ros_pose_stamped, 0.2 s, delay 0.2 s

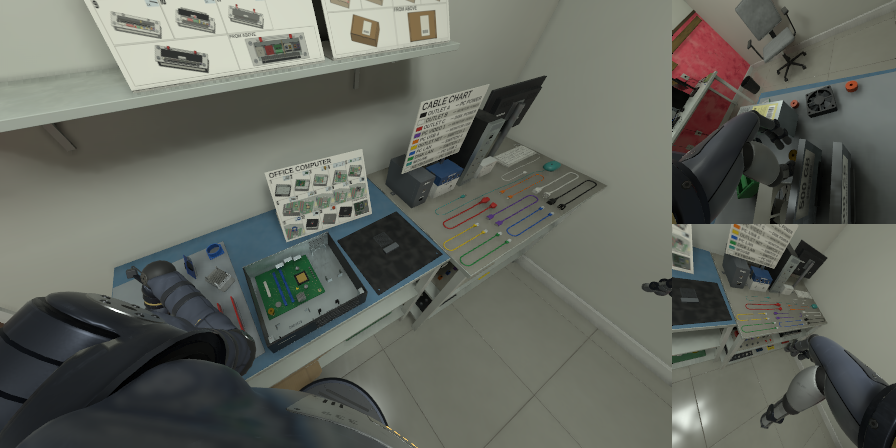R 410 -410 434, 0 0 -100, 100 0 0, 96, tips 15 -12 123, 21 106 124, 4 106 125, -13 107 122, -28 104 102. L 108 578 59, 0 0 -100, 100 1 0, 25, tips 15 -27 124, 23 -67 125, 6 -67 125, -10 -40 66, -21 -39 60. Base. Camera 122 28 787, 60 24 -76, 37 -93 0
right_pose: {position: {x: 0.4097, y: -0.4098, z: 0.4338}, orientation: {x: -0.707, y: -0.707, z: 0.000, w: 0.000}}
right_gripper: {position: 0.0960}
right_thumb: {thumb_x: 0.0150, thumb_y: -0.0120, thumb_z: 0.1231}
right_index: {index_x: 0.0211, index_y: 0.1056, index_z: 0.1242}
right_middle: {middle_x: 0.0040, middle_y: 0.1063, middle_z: 0.1253}
right_ring: {ring_x: -0.0125, ring_y: 0.1067, ring_z: 0.1216}
right_little: {little_x: -0.0282, little_y: 0.1044, little_z: 0.1022}
left_pose: {position: {x: 0.1084, y: 0.5777, z: 0.0586}, orientation: {x: -0.702, y: -0.712, z: 0.000, w: 0.001}}
left_gripper: {position: 0.0247}
left_thumb: {thumb_x: 0.0151, thumb_y: -0.0270, thumb_z: 0.1239}
left_index: {index_x: 0.0235, index_y: -0.0669, index_z: 0.1252}
left_middle: {middle_x: 0.0063, middle_y: -0.0665, middle_z: 0.1249}
left_ring: {ring_x: -0.0098, ring_y: -0.0400, ring_z: 0.0662}
left_little: {little_x: -0.0212, little_y: -0.0393, little_z: 0.0596}
base: {forward: 0.0000, left: 0.0000, turn_left: 0.000}

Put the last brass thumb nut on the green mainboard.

left_pose: {position: {x: 0.1083, y: 0.5782, z: 0.0341}, orientation: {x: -0.702, y: -0.712, z: -0.001, w: 0.001}}
left_gripper: {position: 0.0246}
left_thumb: {thumb_x: 0.0152, thumb_y: -0.0270, thumb_z: 0.1239}
left_middle: {middle_x: 0.0062, middle_y: -0.0666, middle_z: 0.1249}
left_little: {little_x: -0.0208, little_y: -0.0393, little_z: 0.0589}
